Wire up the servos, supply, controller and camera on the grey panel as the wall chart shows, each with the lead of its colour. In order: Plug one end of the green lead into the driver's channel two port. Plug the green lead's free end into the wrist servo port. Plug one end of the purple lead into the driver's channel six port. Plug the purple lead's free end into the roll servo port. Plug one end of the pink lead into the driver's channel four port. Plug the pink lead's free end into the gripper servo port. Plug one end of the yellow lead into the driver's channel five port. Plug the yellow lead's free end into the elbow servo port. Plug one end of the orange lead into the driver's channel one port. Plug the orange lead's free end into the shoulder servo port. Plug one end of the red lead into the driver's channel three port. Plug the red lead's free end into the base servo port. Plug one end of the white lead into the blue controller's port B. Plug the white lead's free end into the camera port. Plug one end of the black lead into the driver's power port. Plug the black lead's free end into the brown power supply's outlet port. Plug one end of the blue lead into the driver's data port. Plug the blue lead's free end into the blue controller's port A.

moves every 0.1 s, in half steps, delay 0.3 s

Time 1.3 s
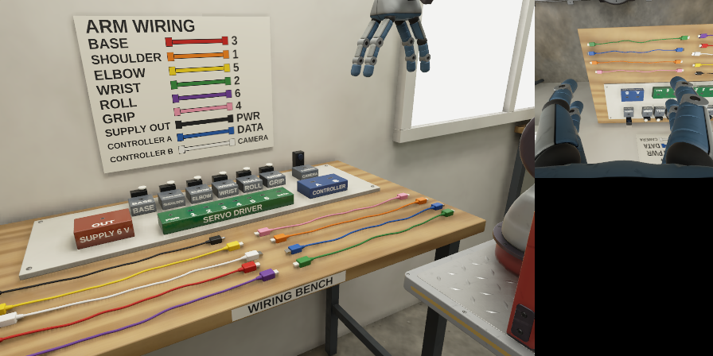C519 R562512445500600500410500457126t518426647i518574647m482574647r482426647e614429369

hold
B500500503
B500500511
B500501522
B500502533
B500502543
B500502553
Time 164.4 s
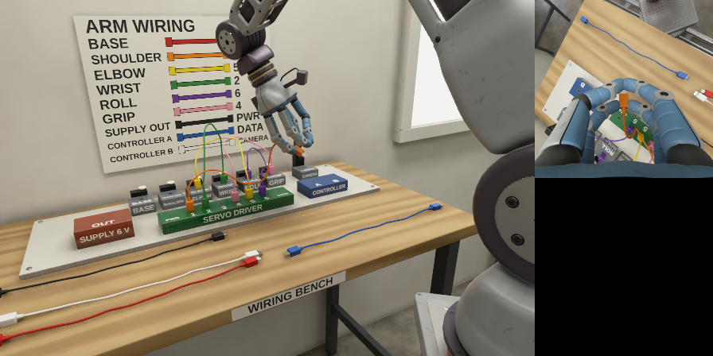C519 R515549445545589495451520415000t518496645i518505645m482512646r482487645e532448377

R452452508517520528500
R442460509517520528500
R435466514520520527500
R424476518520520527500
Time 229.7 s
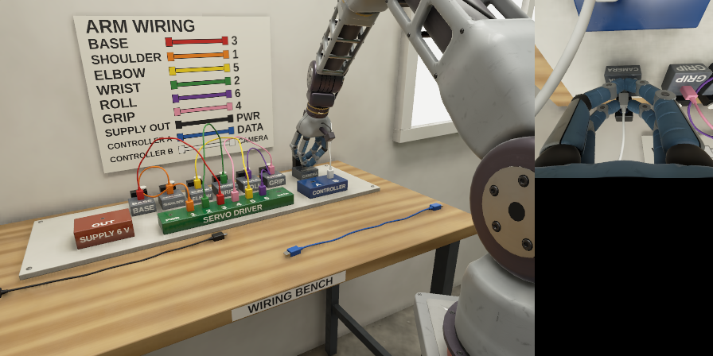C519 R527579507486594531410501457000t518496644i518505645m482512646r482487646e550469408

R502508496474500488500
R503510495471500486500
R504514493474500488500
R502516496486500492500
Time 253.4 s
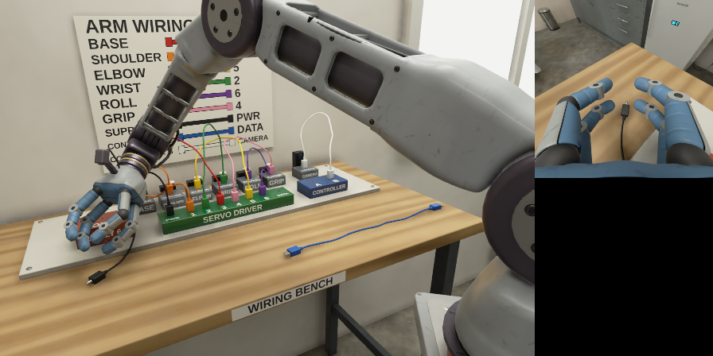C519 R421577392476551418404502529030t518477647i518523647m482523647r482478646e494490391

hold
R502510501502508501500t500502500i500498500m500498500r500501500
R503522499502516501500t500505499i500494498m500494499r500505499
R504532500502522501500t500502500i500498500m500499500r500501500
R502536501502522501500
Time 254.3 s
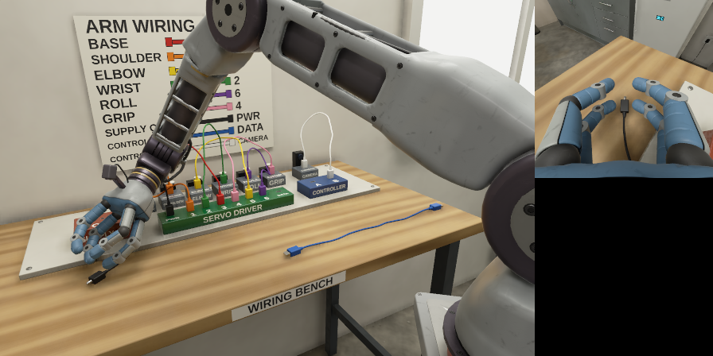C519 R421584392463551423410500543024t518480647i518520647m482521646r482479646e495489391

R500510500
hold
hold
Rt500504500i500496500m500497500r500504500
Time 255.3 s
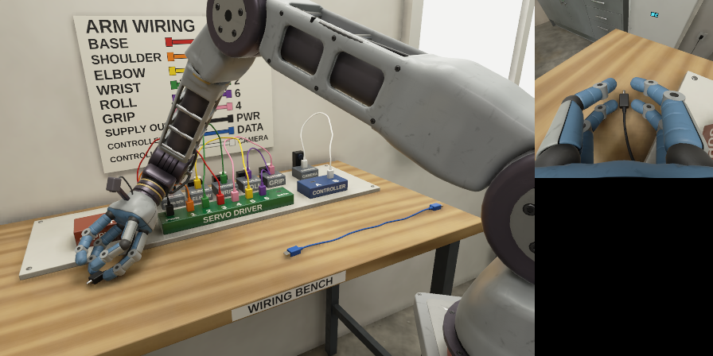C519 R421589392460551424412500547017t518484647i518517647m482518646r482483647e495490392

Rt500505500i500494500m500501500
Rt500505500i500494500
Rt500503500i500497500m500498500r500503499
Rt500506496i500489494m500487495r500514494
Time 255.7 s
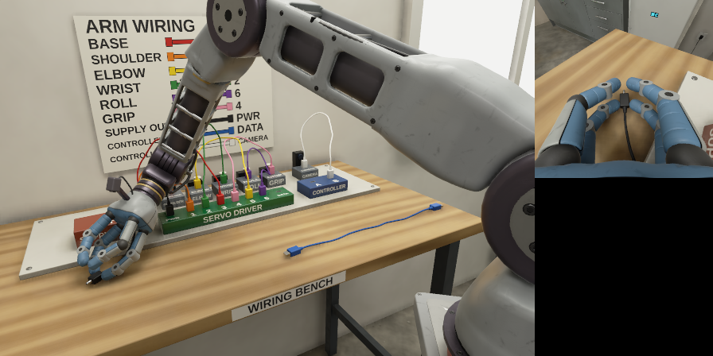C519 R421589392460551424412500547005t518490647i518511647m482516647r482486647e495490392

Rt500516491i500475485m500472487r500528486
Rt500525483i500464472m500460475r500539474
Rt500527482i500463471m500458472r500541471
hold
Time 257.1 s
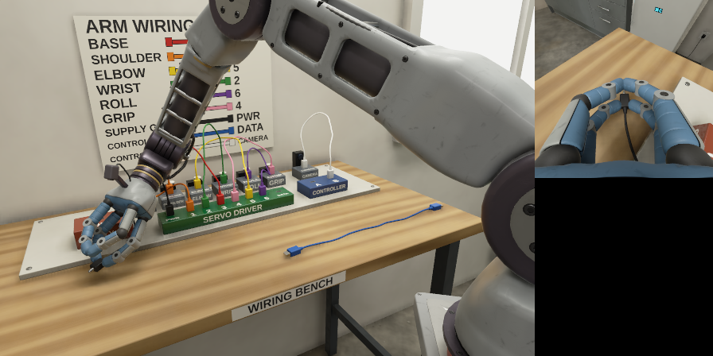C519 R422583393463559428409495542000t518495645i518504645m482514646r482489646e497483389

R502468492534482500500
R503474490535482499500
R501480489537482500500
R501482489537482500500
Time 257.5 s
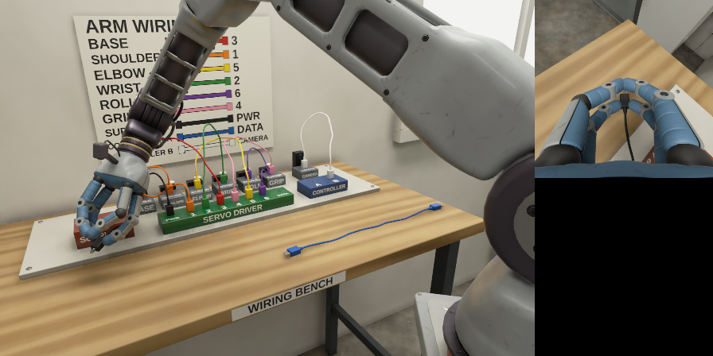C519 R424574394472574439405487529000t518495645i518504645m482514646r482489646e500472381

R501484489535482499500
R501486489535482499500
R499488493534482500500
R500490496534482500500
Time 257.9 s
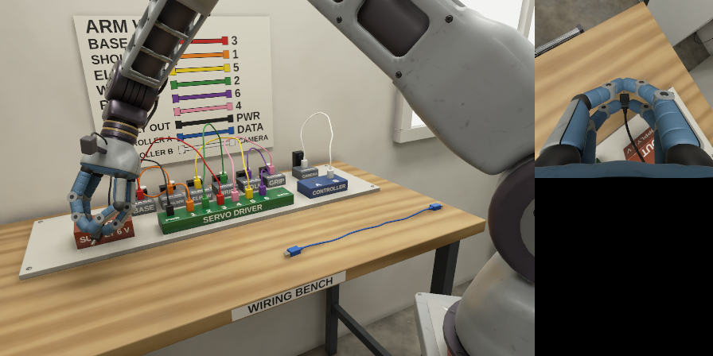C519 R424569392478587457402482512000t518495645i518504645m482514646r482489646e502463372

R500492500535482499500
R499492502537482500500
R498496508537482500500
R498498512535482499500
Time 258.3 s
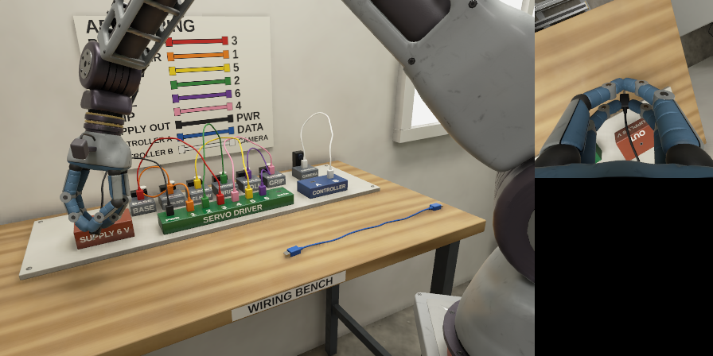C519 R424567391483596476402481495000t518495645i518504645m482514646r482489646e504457363

R496504520535482499500
R494504528536482501500
R487508545534484500500
R476510564532484499500
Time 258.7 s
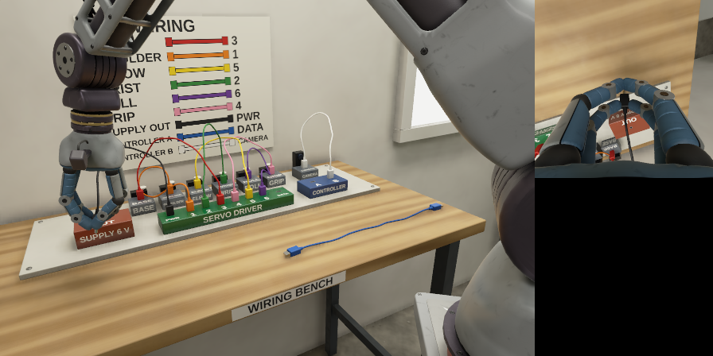C519 R424566394485599499404485477000t518495645i518504645m482514646r482489646e505453357

R466514579528488499500
R462514586518492501500
R461520579511496501500
R468522567506496501500
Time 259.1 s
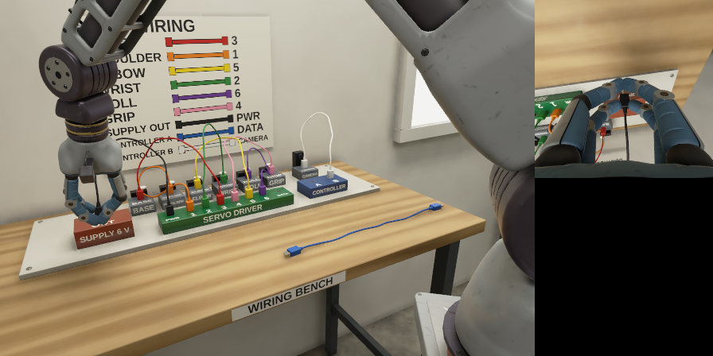C519 R421568403484596521408492463000t518495645i518504645m482514646r482489646e503455356

R477520547504498500500
R486516533
R492510518
hold
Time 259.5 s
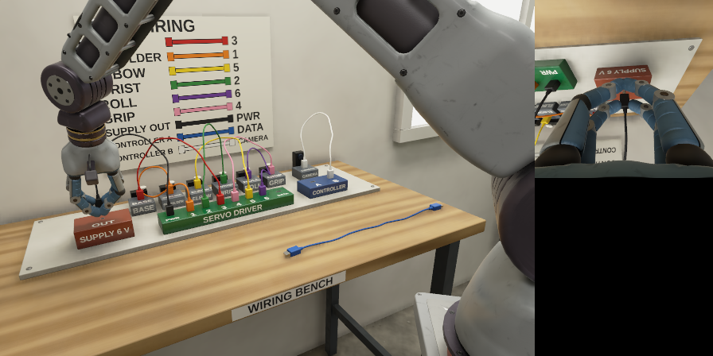C519 R413571419482594529409496458000t518495645i518504645m482514646r482489646e496463363

R500502500
hold
hold
hold
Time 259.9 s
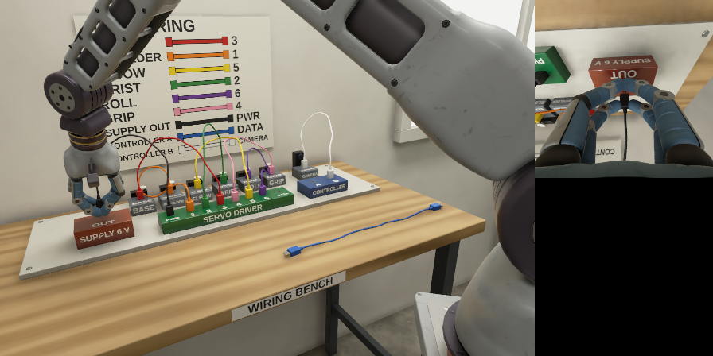C519 R411574424483594530409497458000t518495645i518504645m482514646r482489646e494467365

R500502500
R498504499501500498500
R499508497
R499510497
R502510501
R500512500
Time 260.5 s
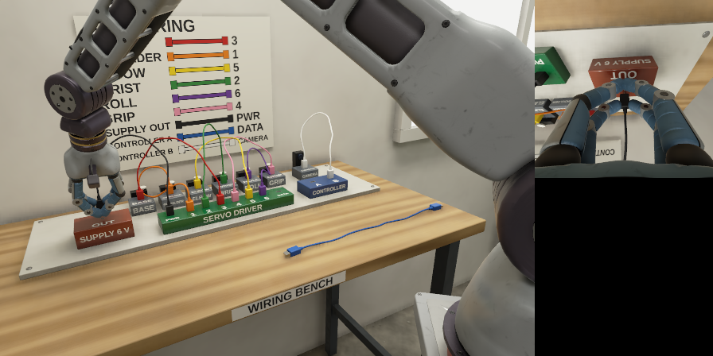C519 R411574424483594530409497458000t518495645i518504645m482514646r482489646e494467365

R500510500
R500512500496500498500
R503512499491500495500
R502512496486500492500
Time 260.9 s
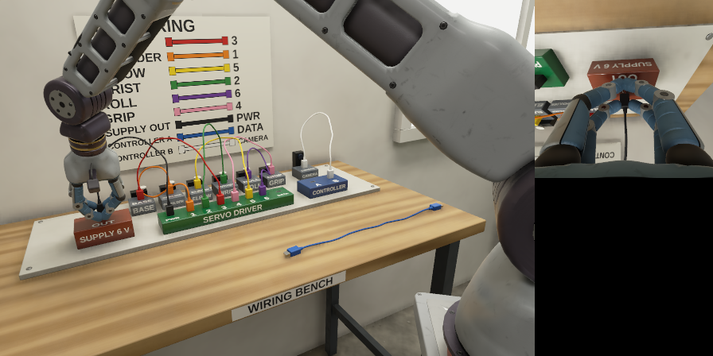C519 R411576424483594530409497458000t518495645i518504645m482514646r482489646e493468365

R503516495482500492500r500540473
R503518495482500492500
R503520495
R502524496
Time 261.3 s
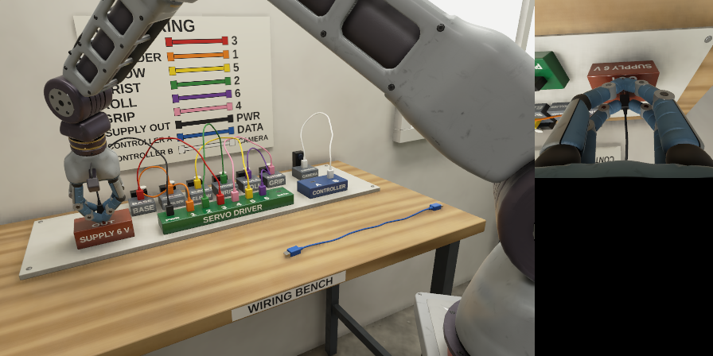C519 R412577423485595526409497458000t518495645i518504645m482514646r482489645e492469367

R501520498
R500522500
R501526498
R501528498m500460474
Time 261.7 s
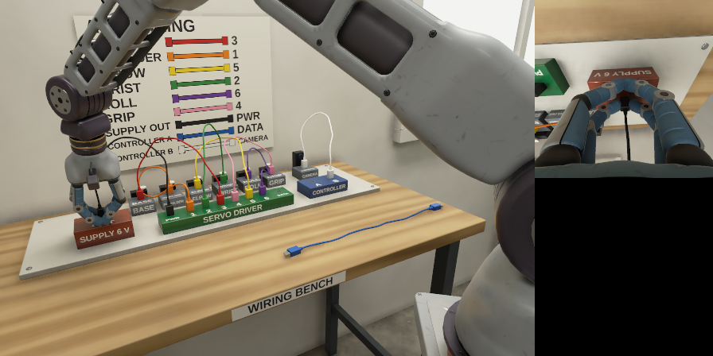C519 R412578423488597519409497458000t518495645i518504645m482514646r482489645e491472368

R500502500500500500500
R500500500496500498500t500525483
hold
hold
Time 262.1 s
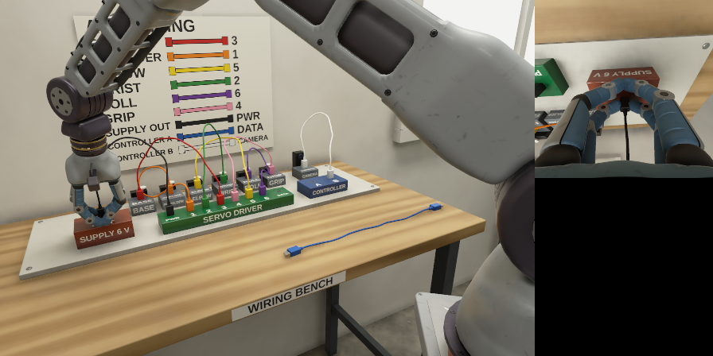C519 R412579423487597520409497458000t518495645i518504645m482513645r482489645e491472368

hold
hold
R500500500500500500500
hold
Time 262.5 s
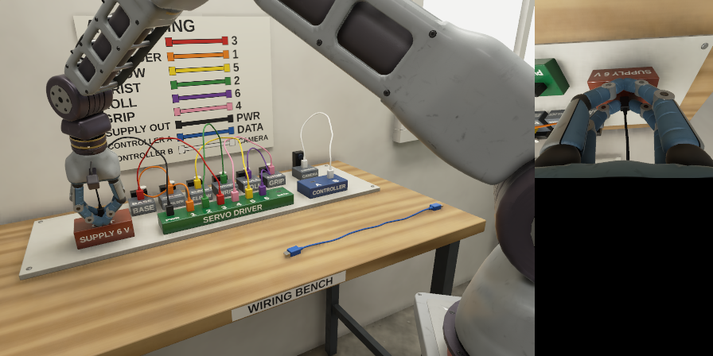C519 R412578423488597519409497458000t518495645i518504645m482514646r482489646e492472369

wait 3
Rt500520487i500469478m500465479r500535478
Rt500505496i500488492m500482492r500517492
Rt500490501i500509500m500500499r500498499
Rt500487502i500514502m500505501r500493501
Rm500505501r500493501
Rm500504501r500493501
Rm500502500r500497500
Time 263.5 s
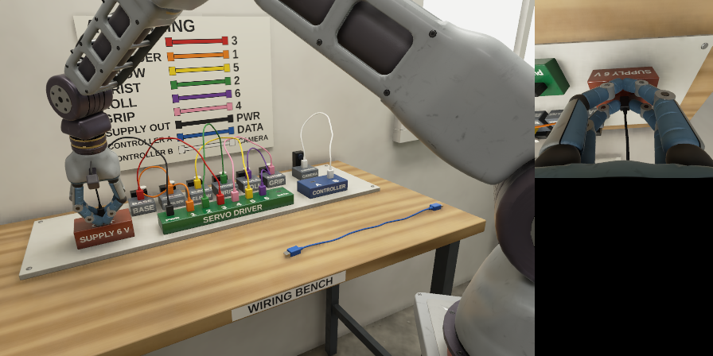C519 R412578423488597519409497458000t518492644i518505644m482515646r482487646e492472369

Rm500500499r500499500
R506498489498500499500m500499500r500501500
R513496473
R523490453498500499500r500501500
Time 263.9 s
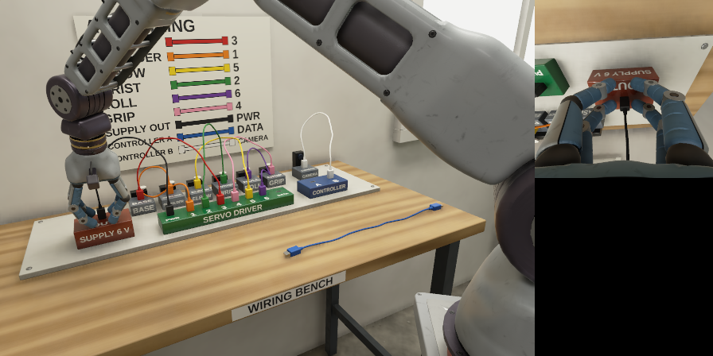C519 R412578423488597519409497458020t518482647i518518647m482519647r482480647e492472369

R531484439i500501500m500501500
R538476439490506501500t500499500i500502500r500499500
R544470444479516505500i500501500r500500501
R546468457473524508500t500498500i500503500m500502500r500498500
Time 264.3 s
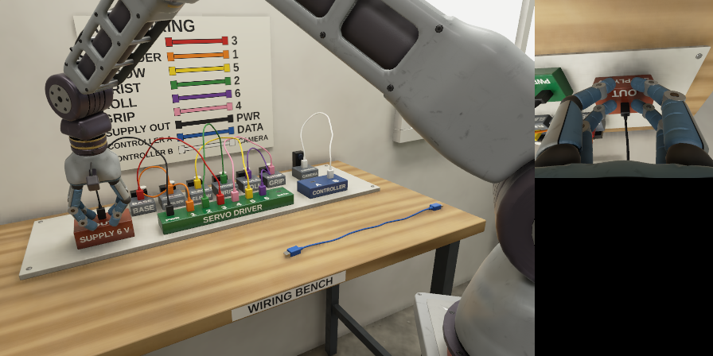C519 R415578418488598518409497458020t518481647i518518647m482518647r482481646e493468366

R546468466470524509500t500499500i500501500m500501500r500499500
R549472477468524508500t500498500i500503500m500502500r500498500
R556476485468524508500t500499500i500500499m500501500r500499500
R563482493470524509500t500498500i500502500m500502500r500498500
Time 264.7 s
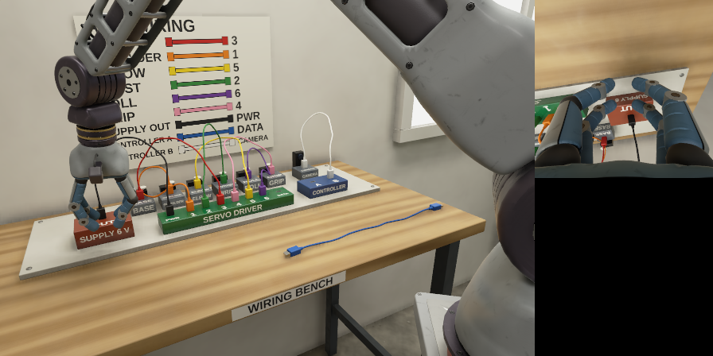C519 R423572406486599508406489468023t518480647i518519647m482520647r482480647e501458361

R569486499471524507500
R574488502471524507500
R578492504468524508500
R581494506470524509500i500501500m500501500r500499500
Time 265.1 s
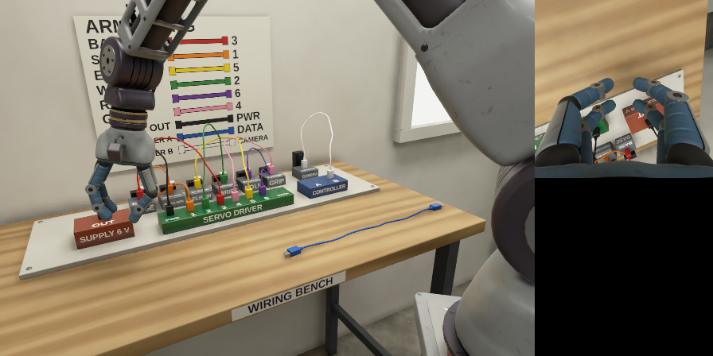C519 R434567402480597490403479488026t518479647i518521646m482521647r482479647e511452363

R584496510470524509500
R586494510471524507500
R586498513471524507500
R586498513471524507500
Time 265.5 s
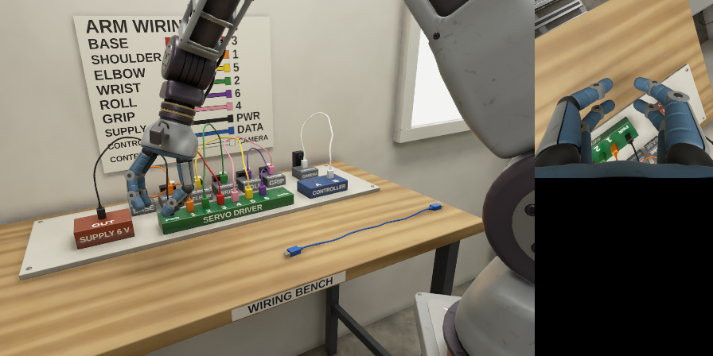C519 R450565402471592474404473511029t518478647i518522647m482522647r482478647e522447367

R588498514470524509500
R588500514470524509500
R586502513471524507500
R584506514471522507500
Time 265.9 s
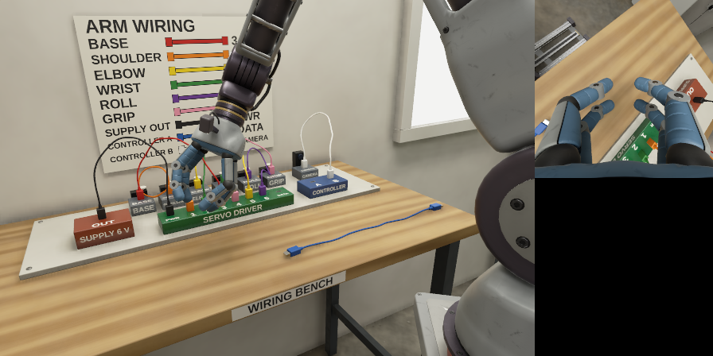C519 R468564404460583462410472533029t518478647i518523647m482523647r482477647e533445372

R582508513471522507500
R579512514470524509500
R577514510471524507500
R571518512471524507500
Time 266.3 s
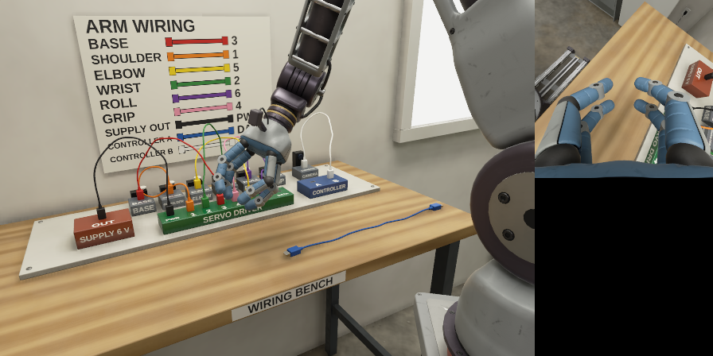C519 R486564406448572454419476554029t518478647i518523647m482523647r482477647e543446379

R564522508471524507500
R553528507471522507500
R544532503473522508500
R530536500478518506500
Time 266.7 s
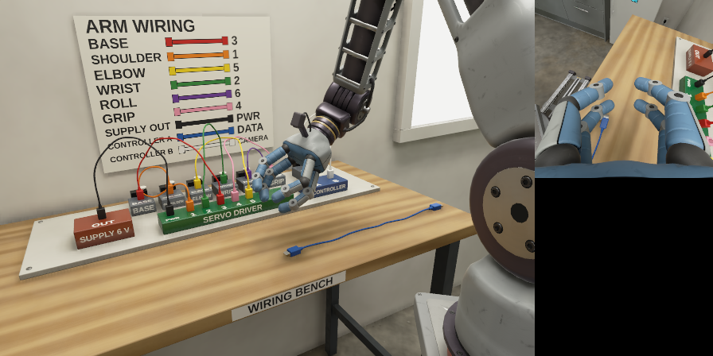C519 R501566408435558450431484571029t518478647i518523647m482523647r482477647e552450388

R515534497481516506500
R504530497486512504500
R499524497490508501500
R496514498
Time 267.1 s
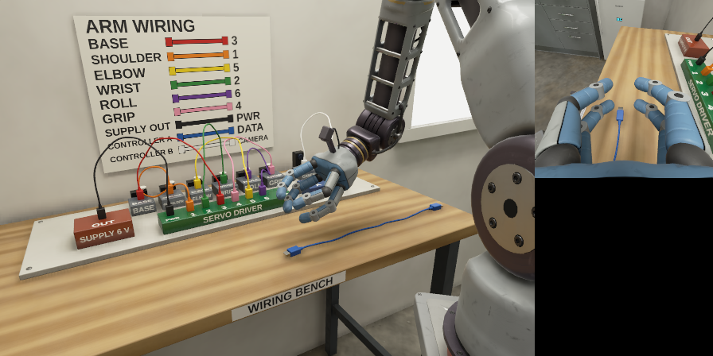C519 R511572409425545452444496583029t518478647i518523647m482523647r482477647e560458399

hold
R500502500500500500500
R500500500
R500500500
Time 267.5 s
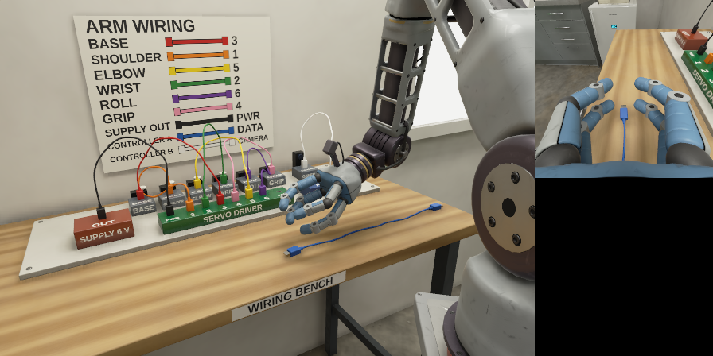C519 R511577408421540453449501586029t518478647i518523647m482523647r482477647e561463404

hold
hold
R500508500t500501500i500499500m500499500r500501500
R501518498t500503499i500496499m500496499r500504499
R501526498502498501500t500507498i500490497m500490497r500510497
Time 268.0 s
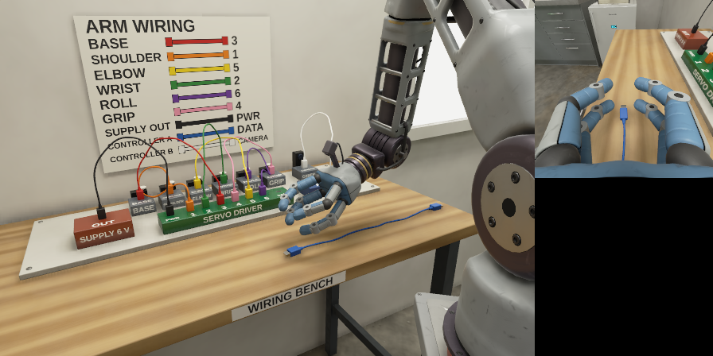C519 R511577408421540453449501586029t518478647i518523647m482523647r482477647e561463404

R501530498t500501499i500498499m500498499r500502499
R498534499501498503500t500498501i500502501m500502501r500498501
R499534497
R501528498500498500500
